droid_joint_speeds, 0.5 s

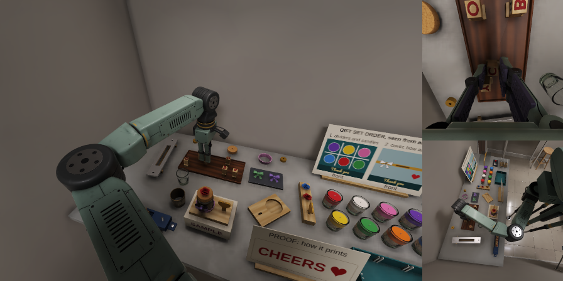R joints -70 98 86 93 82 93 71, 724 216 47, 0 0 -100, -100 6 0, 24. Torso joints 617. Base. Camera 237 28 538, 74 26 -62, 33 -94 0

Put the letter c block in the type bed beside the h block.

[0.00, 0.00, 0.00, 0.00, 0.00, 0.00, 0.00, 0.87, 0.000, 0.000, 0.000, 0.000]
